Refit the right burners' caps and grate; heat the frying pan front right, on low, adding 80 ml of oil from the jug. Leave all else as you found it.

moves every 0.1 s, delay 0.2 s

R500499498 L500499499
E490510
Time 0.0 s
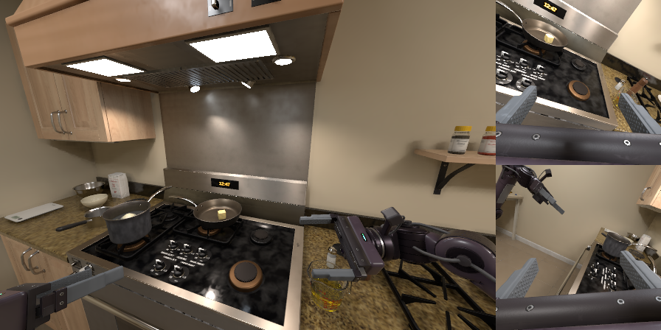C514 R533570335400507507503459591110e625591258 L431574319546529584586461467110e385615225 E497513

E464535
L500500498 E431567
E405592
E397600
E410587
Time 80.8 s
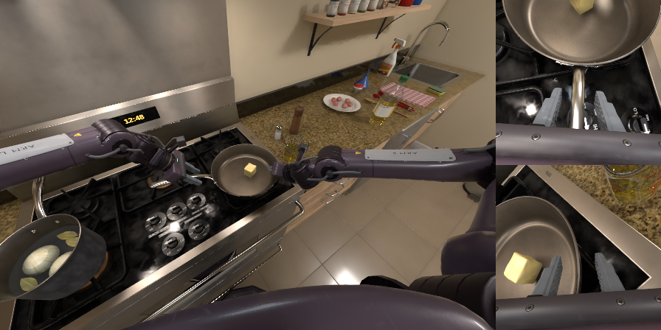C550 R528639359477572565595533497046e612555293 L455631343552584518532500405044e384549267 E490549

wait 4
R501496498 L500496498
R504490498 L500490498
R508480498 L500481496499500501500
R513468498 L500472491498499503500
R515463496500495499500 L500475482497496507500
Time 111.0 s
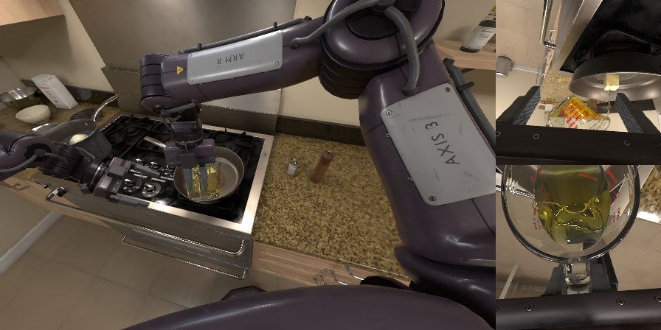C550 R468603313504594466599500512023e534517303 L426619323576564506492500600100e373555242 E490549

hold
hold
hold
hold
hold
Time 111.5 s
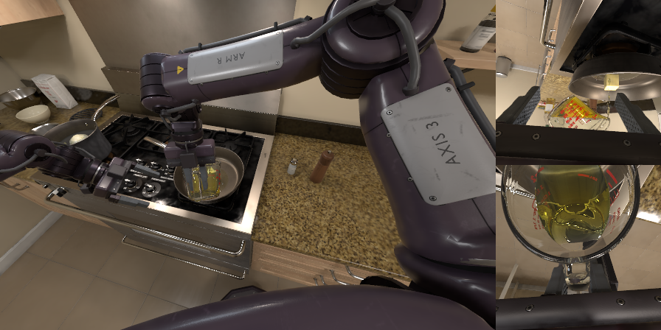C550 R468603313504594466599500512023e534517303 L426619323576564506492500600100e373555242 E490549

hold
hold
hold
hold
hold
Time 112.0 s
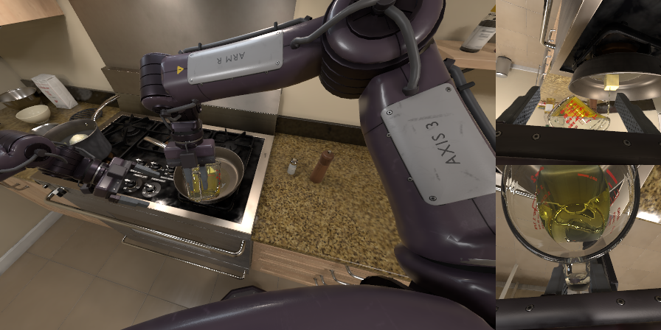C550 R468603313504594466599500512023e534517303 L426619323576564506492500600100e373555242 E490549

hold
hold
hold
hold
hold
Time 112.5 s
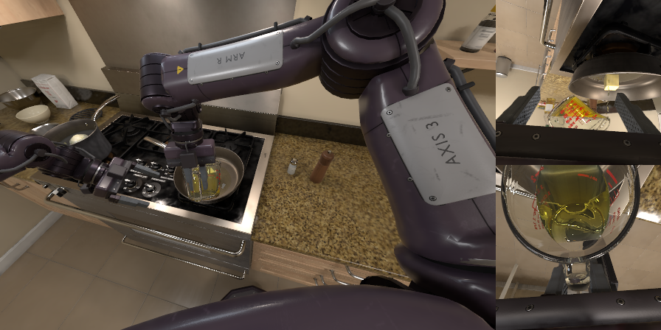C550 R468603313504594466599500512023e534517303 L426619323576564506492500600100e373555242 E490549

hold
hold
hold
hold
hold
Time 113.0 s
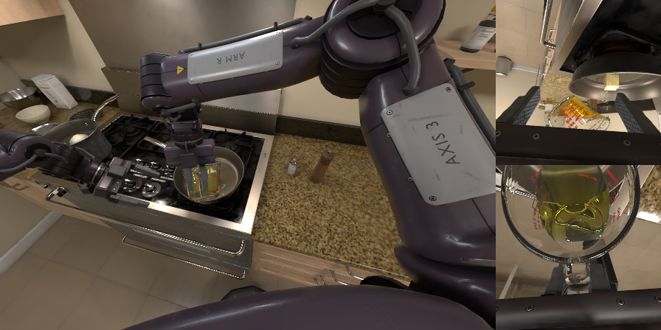C550 R468603313504594466599500512023e534517303 L426619323576564506492500600100e373555242 E490549

hold
hold
R502498498503500500500
R502500497506500500500
R502501496509500501500
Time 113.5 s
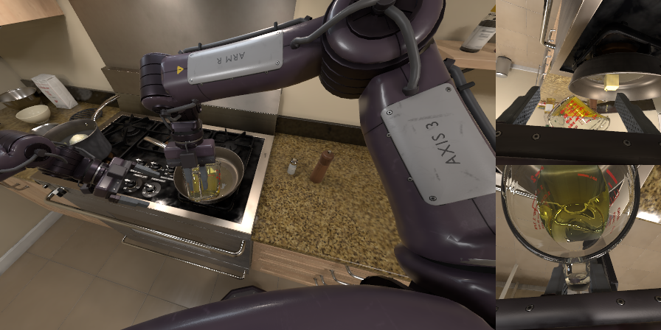C550 R468603313504594466599500512023e534517303 L426619323576564506492500600100e373555242 E490549

R502502495511500502500
R502501495510500502500
R502500497507500501500
R501499499504500501500
R501498499
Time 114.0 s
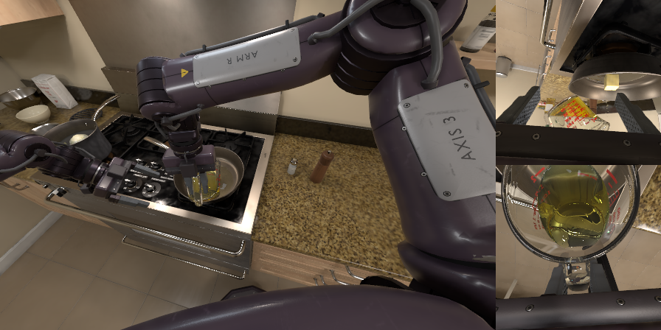C550 R468605312503598480599500512023e538516304 L426619323576564506492500600100e373555242 E490549

hold
hold
hold
hold
hold
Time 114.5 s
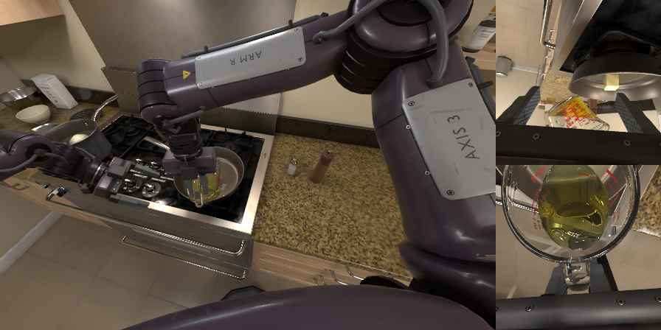C550 R468605312502598483599500512023e539516304 L426619323576564506492500600100e373555242 E490549

hold
hold
hold
hold
hold
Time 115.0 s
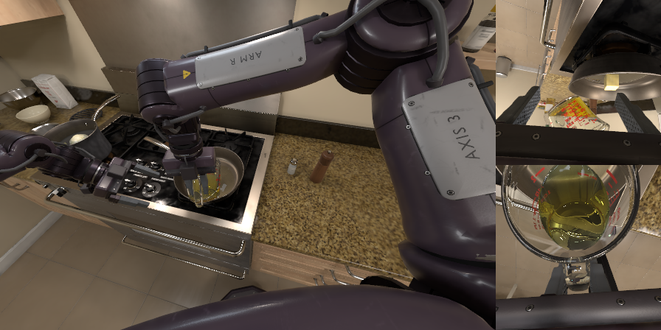C550 R468605312502598483599500512023e539516304 L426619323576564506492500600100e373555242 E490549

hold
hold
hold
R501496499500500500500
R501496500499500500500
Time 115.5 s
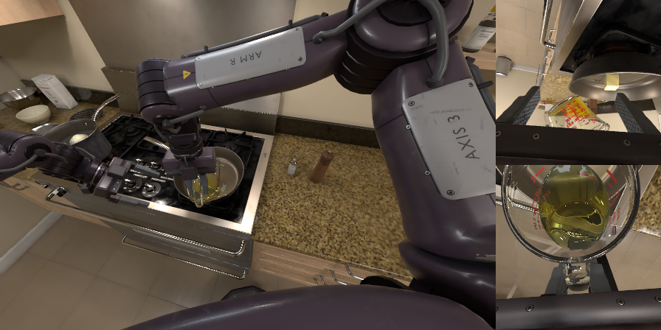C550 R468605312502598483599500512023e539516304 L426619323576564506492500600100e373555242 E490549

R502496501497500499500
R502495501496500499500
R501495501496500500500
R501495501496500500500
R502495501496500500500
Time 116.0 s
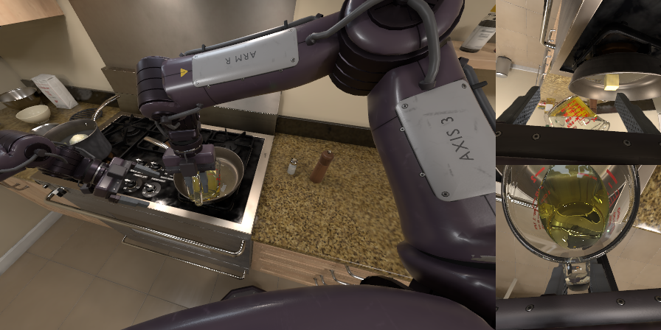C550 R468604312503597477599499512023e537516304 L426619323576564506492500600100e373555242 E490549

R502495501496500500500
R502495500497500499500
R501496500498500499500
R501497500499500500500
hold
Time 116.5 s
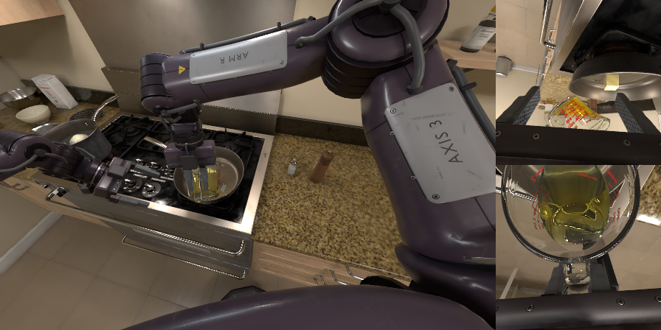C550 R468603313504594468599500513023e534517304 L426619323576564506492500600100e373555241 E490549

hold
hold
R502498498502500501500
R502498498504500501500
R502500497506500500500
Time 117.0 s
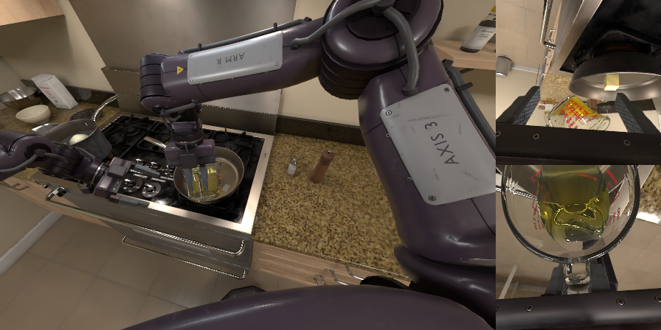C550 R468603313505594466599500513023e534517304 L426619323576564506492500600100e373555241 E490549

R502501497508500501500
R502501496509500501500
R502500496509500501500
R501500497507500501500
R501499498504500501500
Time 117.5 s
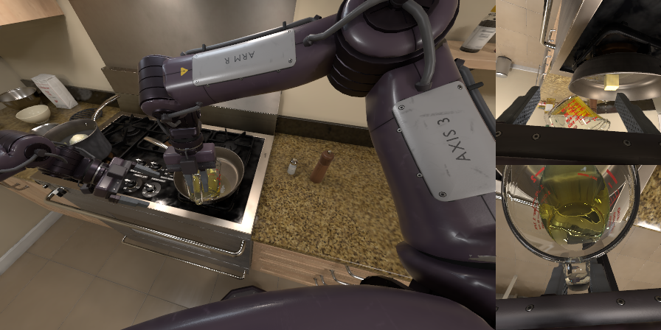C550 R468604312504597476599499512023e537517304 L426619323576564506492500600100e373555241 E490549

R501498498502500501500
hold
R502497499502500500500
hold
hold
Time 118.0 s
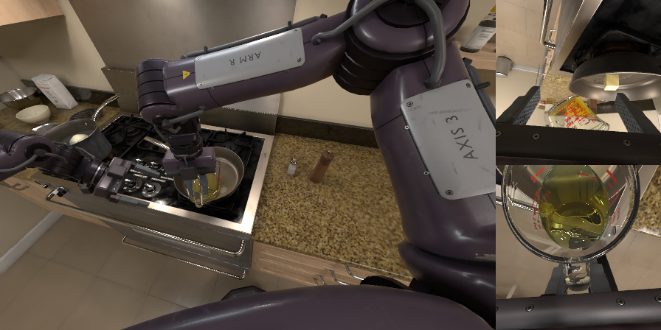C550 R468605312502598482599500512023e539516304 L426619323576564506492500600100e373555242 E490549

hold
hold
hold
hold
hold
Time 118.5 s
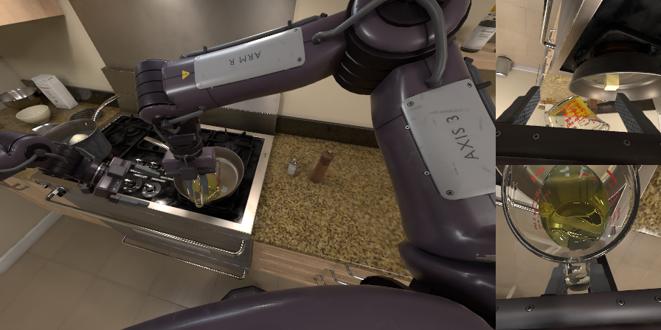C550 R468605312503599483599500513023e539516304 L426619323576564506492500600100e373555242 E490549

hold
hold
hold
hold
R502499499504500501500 L497496498
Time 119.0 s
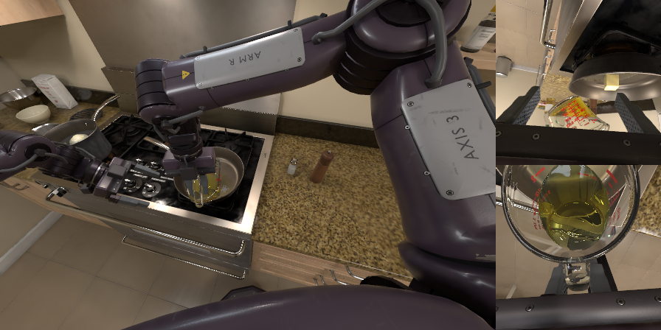C550 R468605312503599483599500512023e539516304 L426619323576564506492500600100e373555242 E490549

R502500499507500501500 L491492498
R501501498510500502500 L483487497
R501503498514500502500 L478484497
R502505498516500502500 L476484496
R501506499517500502500 L476483497e503487508
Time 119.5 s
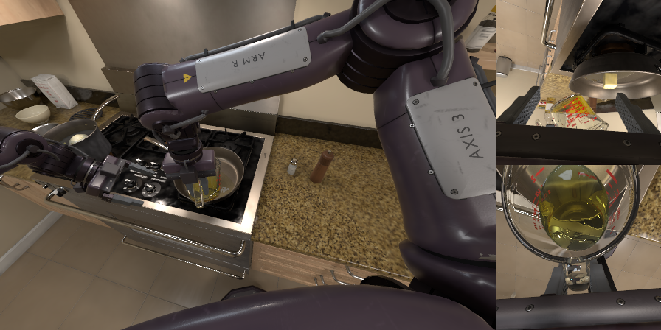C550 R468606312501600491599500512023e540515304 L422616322576564506492500600100e373554241 E490549

R501507502517500502500 L477483497e504483509
R501508503518500502500 L478484497e505481510
R502509504518500502500 L482487498e506482511
R503508505517499502500 L488490498e505485509
R509506505515496503500 L495495498
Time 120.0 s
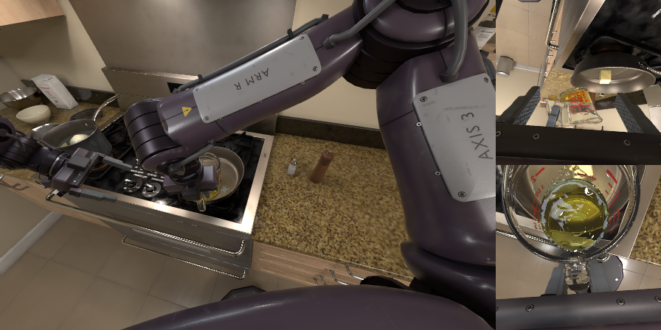C550 R468612313497597522599500512023e538513302 L408608321576564506492500600100e374547242 E490549

R517504504513493502500
R527499503508489501500 L503499498
R533495501503485501500e539491502
R536493500501483500500e548491501
R536493500502483500500e550495500
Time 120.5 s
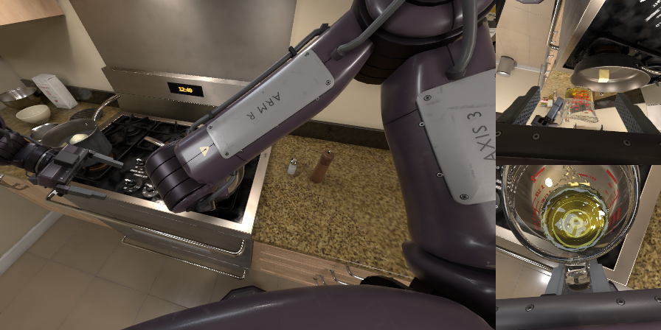C550 R474616316489590543597500524023e541511301 L404605321576564506492500600100e376543244 E490549

R534493501502484500500e552499498
R533494502501484500500e554503494
R532494503501484500500e556506490
R533494503502484501500
R533494504502484501500e561524487
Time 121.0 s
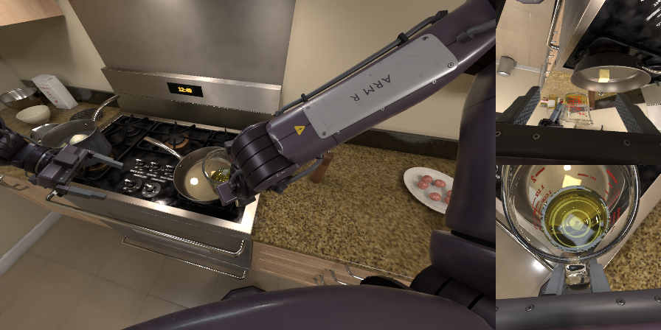C550 R492614317476590537584500554023e570509301 L404605321576564506492500600100e375543244 E490549

R532495505501484500500e560536488
R531496506501484500500e555538483
R530496507501483501500
R529496507502483501500e539533475
R527496507502484501500e533536478
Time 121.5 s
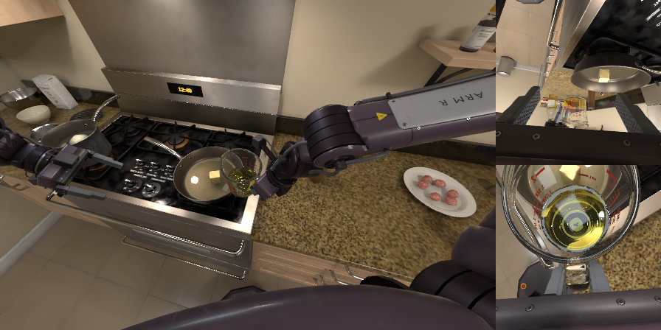C550 R509612320466590528563500577023e602523293 L403605321576564506492500600100e374543244 E490549

R527498508501484501500e526533480
R528499510501483501500
R527500511501483501500
R525502511501484502500
R525505511501484501500
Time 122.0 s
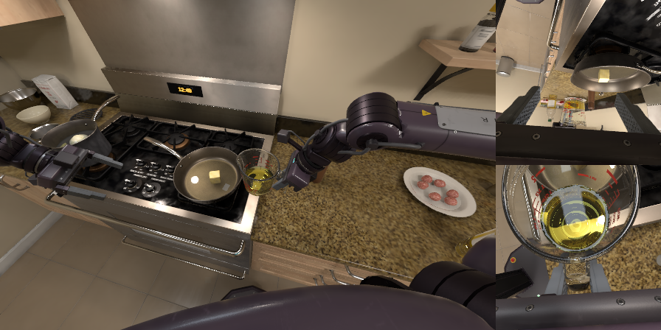C550 R524612325459590515535500594023e619540281 L403605321576564506492500600100e374543244 E490549

R525508511501484501500
R524514512501484501500
R524521513501484501500e496508508
R521528513501486501500e494509512
R518534512500489502500e493509514
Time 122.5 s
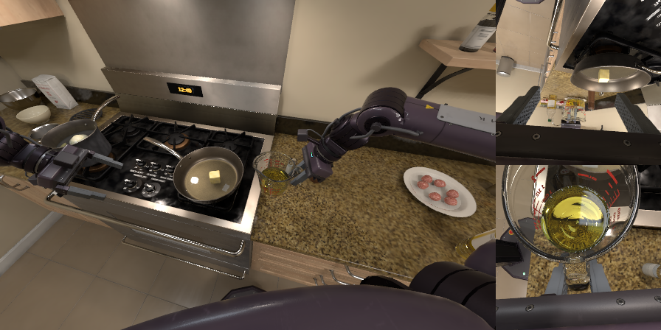C550 R538617332456590501504500600023e621544278 L403605321576565506492500600100e374543244 E490549

R513536509500491502500
R509537505501494501500
R506535503501496501500e492512514 Le502500504
R504530501 L500499498
R502522500500499502500
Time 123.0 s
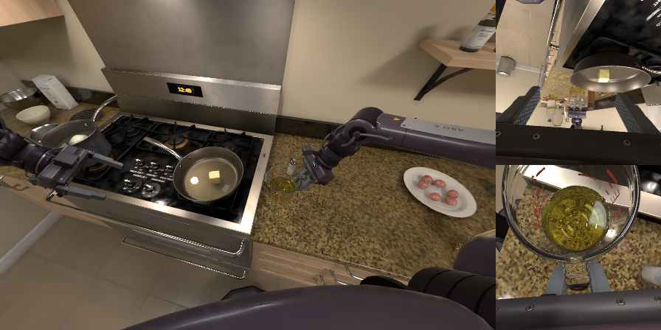C550 R546637338457590493483500599023e618548285 L403605321576565506492500600100e374543243 E490549

R501515499500499502500
R500510499
R500508498
R500506498
R501505498
